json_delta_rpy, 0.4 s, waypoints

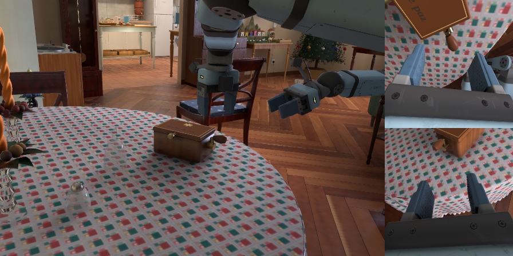R 584 185 897, 27 88 -38, 96 -29 1, 52. L 625 378 907, 0 0 -100, -12 -99 0, 68. Camera -41 901 1142, 78 -53 -33, -55 -84 4

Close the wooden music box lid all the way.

{"right": {"position": {"x": -17.1, "y": -28.8, "z": 28.0}, "rotation": {"roll": 0.0, "pitch": 0.0, "yaw": 0.2}}, "left": {"position": {"x": -13.5, "y": -8.5, "z": -77.2}, "rotation": {"roll": -0.2, "pitch": 0.2, "yaw": 24.1}}}
